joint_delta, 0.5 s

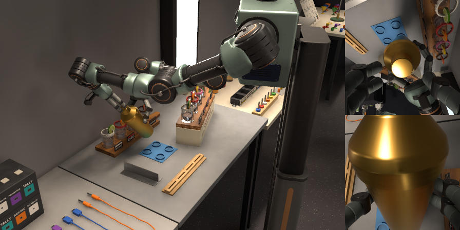R joints 21 -4 79 31 -98 26, 531 -82 183, -1 56 -83, 94 -27 -20, 63, tips 0 -41 145, 12 40 147, -12 40 146. L joints 53 -11 44 31 -110 154, 581 4 299, -32 -53 -78, 76 -64 13, 52, tips 0 35 145, 12 -34 147, -12 -34 147. Torso joints 943. Base. Camera 102 1249 970, 18 -86 -48, -98 -20 0

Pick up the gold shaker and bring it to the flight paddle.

R499500503501499501486t500544483i500461489m500463490 L475476508466522502501t500500500i500500500m500500500 B500500500
